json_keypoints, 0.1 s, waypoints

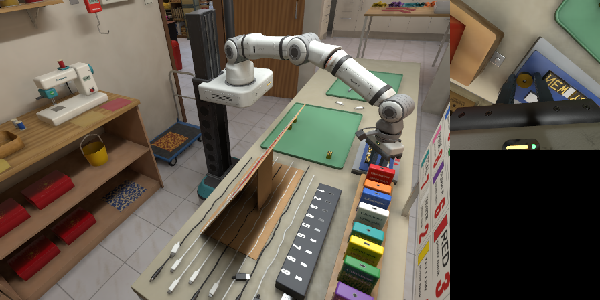R 754 -298 39, 1 0 -100, -66 75 -1, 31. Base. Camera 706 -1102 642, -47 65 -59, 84 53 -9
{"arm": {"points": [753.3, -297.1, 159.1, 771.2, -316.6, 39.3, 737.2, -278.4, 38.9]}, "base": [0.0, 0.0, 0.000]}

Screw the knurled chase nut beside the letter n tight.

{"arm": {"points": [753.8, -297.0, 160.2, 779.7, -294.6, 40.3, 728.8, -299.7, 40.1]}, "base": [0.1, 0.0, 0.000]}
